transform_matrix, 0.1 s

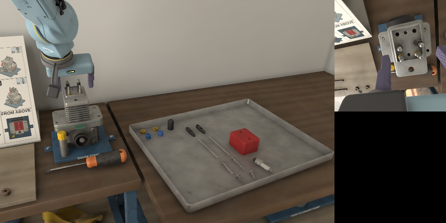R 557 -161 183, 42 0 -91, 1 -100 0, 67. Base. Camera -201 -146 507, 81 -33 -48, -36 -93 3
matrix: 0.908 0.006 0.420 0.557 0.004 -1.000 0.004 -0.161 0.420 -0.001 -0.908 0.183; gripper: 0.067
base: 0.000 0.000 0.000

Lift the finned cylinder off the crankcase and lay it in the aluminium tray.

matrix: 0.904 0.004 0.427 0.562 0.003 -1.000 0.003 -0.160 0.427 -0.001 -0.904 0.155
